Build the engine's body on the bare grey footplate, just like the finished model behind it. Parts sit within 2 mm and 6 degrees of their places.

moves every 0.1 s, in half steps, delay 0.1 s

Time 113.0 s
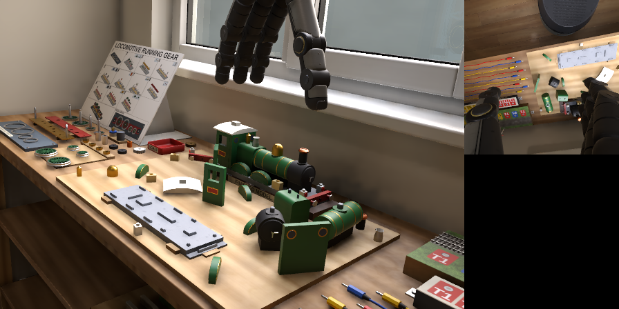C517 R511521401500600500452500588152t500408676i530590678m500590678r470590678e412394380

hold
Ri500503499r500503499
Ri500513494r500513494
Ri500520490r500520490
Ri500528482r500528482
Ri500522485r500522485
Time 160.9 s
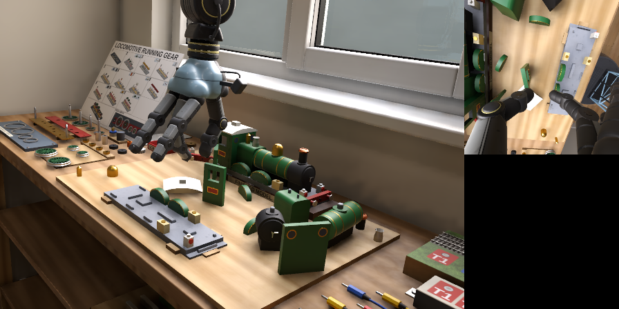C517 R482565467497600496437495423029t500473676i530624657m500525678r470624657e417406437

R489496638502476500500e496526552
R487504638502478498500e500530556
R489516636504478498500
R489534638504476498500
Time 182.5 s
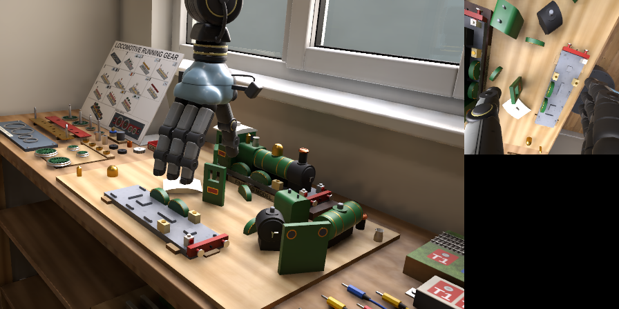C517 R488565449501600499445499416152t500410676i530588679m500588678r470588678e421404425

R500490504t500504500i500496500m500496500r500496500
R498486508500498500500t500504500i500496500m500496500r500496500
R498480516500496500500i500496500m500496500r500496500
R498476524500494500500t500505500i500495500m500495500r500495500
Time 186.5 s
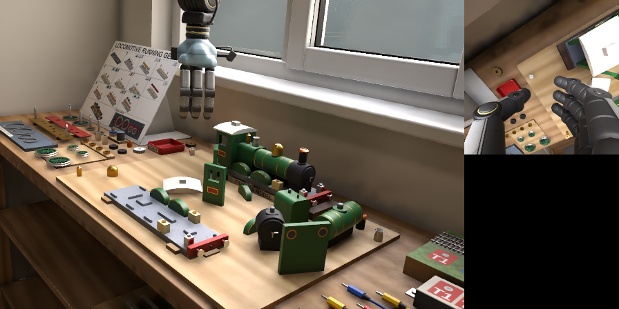C517 R476563541501600496518496402039t500468676i530530678m500530678r470530678e421427465

R496538528502494500500t500506500i500495500m500495500r500495500
R498540518502496500500i500495500m500495500r500495500
R500542512t500503499i500499500m500499500r500499500
R500542508500498498500t500507498i500497499m500497499r500497499
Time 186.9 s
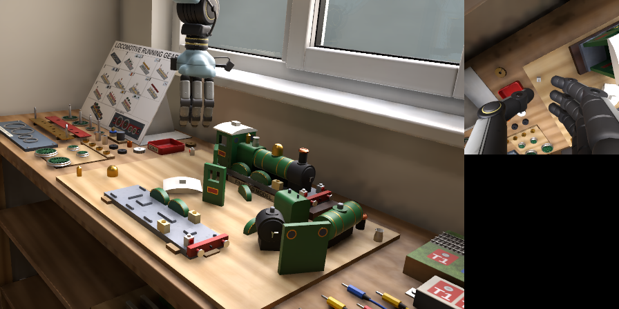C517 R475570545501600496521496402029t500473676i530525678m500526678r470526678e423432469

R500542502t500501500i500499500m500499500r500499500
R500538500i500498500m500498500r500498500
R502534498
R500532500
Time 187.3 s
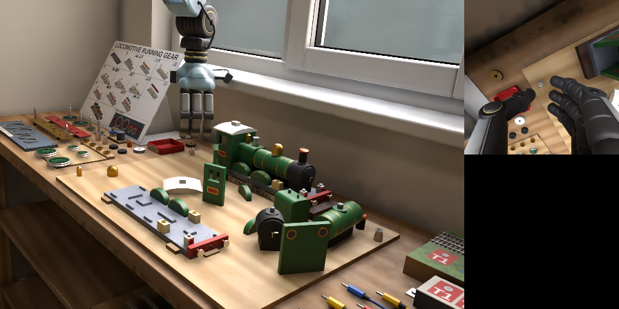C517 R476580546501600496521496402025t500475676i530524678m500524678r470524678e424437473

R498526500t500499500e512512502
R500518500e510510500
R502512498
R500508500
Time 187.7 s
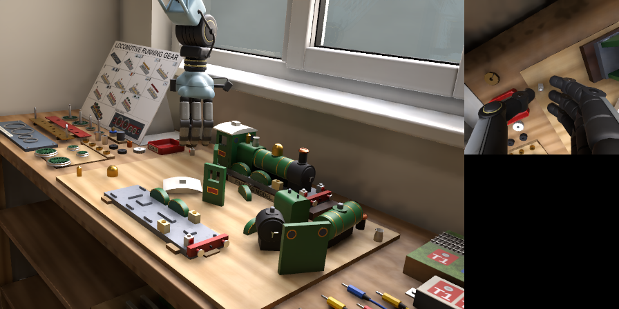C517 R476584546501600496521496402025t500475676i530523678m500524678r470524678e426439473

hold
hold
hold
R500506500
R502514500500498502500
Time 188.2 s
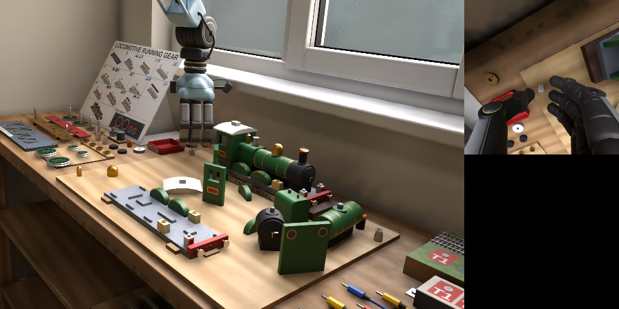C517 R475584546501600496521496402026t500475676i530523678m500524678r470524678e426440474

R502520500
R502520500
R500518500
R500518500t500502500i500499500m500499500r500498500
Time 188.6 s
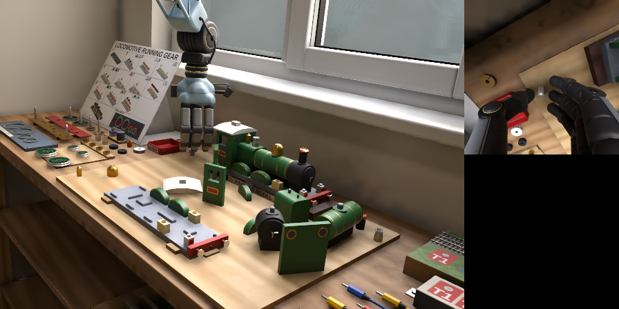C517 R476588546501600496522496403026t500475676i530523678m500524678r470524678e427442474

R500516500t500505500i500495500m500495500r500495500
R500510500m500492500
Rt500505500i500495500m500495500r500495500
R500500500t500505500i500495500m500495500r500495500
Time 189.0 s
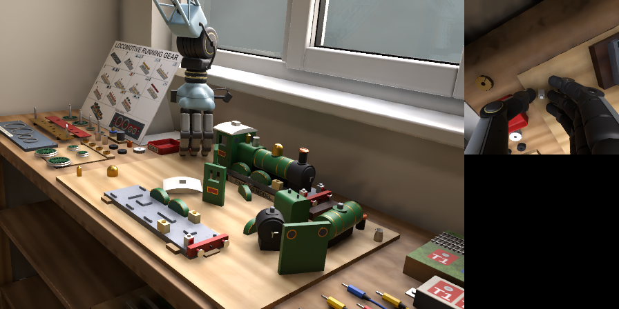C517 R476591546501600496522496403017t500478676i530519678m500518678r470519678e428444476

Rt500505500i500495500m500496500r500495500
Rt500502500i500499500m500499500r500499500
Rt500506498i500497499m500496499r500497499
Rt500510496i500496498m500494498r500496498
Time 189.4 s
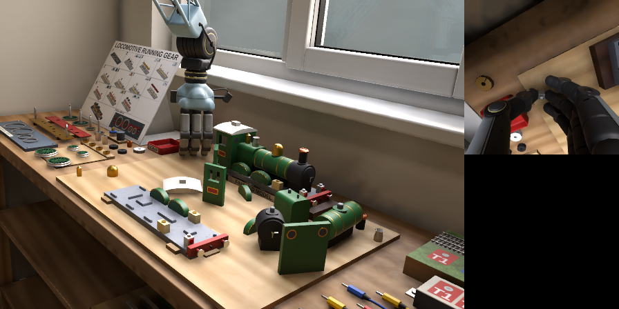C517 R476591546501600496522496403010t500482676i530515678m500516678r470515678e428444476

R500492498t500511495i500495498m500493497r500495498
R500480498t500509497i500496499m500492498r500496499
R502454488502494500500t500507497m500491497
R504430472500486500500t500505498
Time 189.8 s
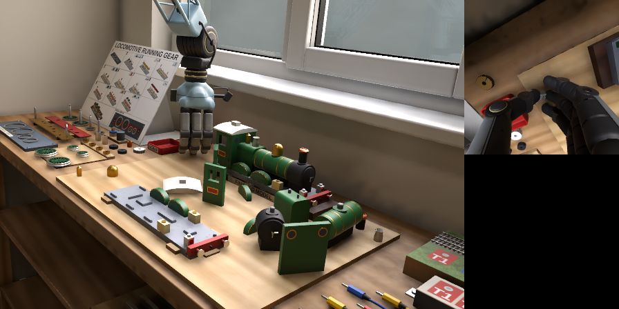C517 R476588546501600496523496403007t500486674i530511676m500517679r470511676e427441474

R508410442500472500500
R513404414500458500500t500504499m500491497
R519404384498446500500t500503499i500501500r500501500e505406390
R521410366498436500500
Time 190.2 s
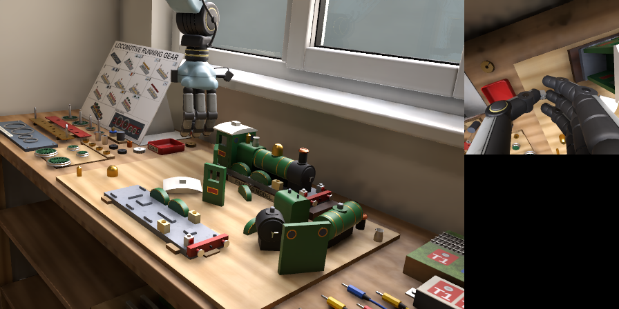C517 R478571533502600497544497410007t500486675i530510676m500517679r470510676e426425458

R521428358498432500500i500501501m500492498r500501501
R521452358498430502500t500503500
R521476360496432502500t500503499m500492497
R521492362498434500500t500502499i500501500m500494497r500501500
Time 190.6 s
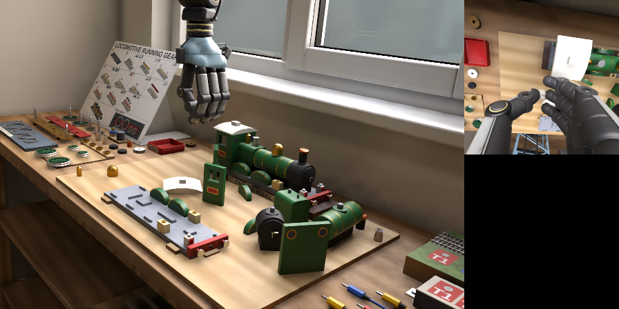C517 R482558506504600498580496440008t500485675i530511677m500516679r470511677e426411435

R519500368498436500500t500502499m500495498e511472404
R519500374498438500500t500501499i500502500r500502500
R521506378498440502500
R519512380498442502500t500503499m500494498r500501500
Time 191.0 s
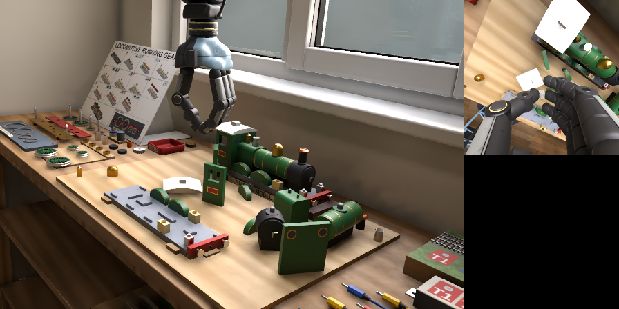C517 R485557483505600499597495475008t500484676i530512677m500515678r470512677e427406421

R519526378498442500500t500505499i500499500r500499500
R519548374500440500500t500506498i500498500m500493498r500498500e533506420
R521568368500436500500t500506498e549520414
R521584364500434500500e559534412
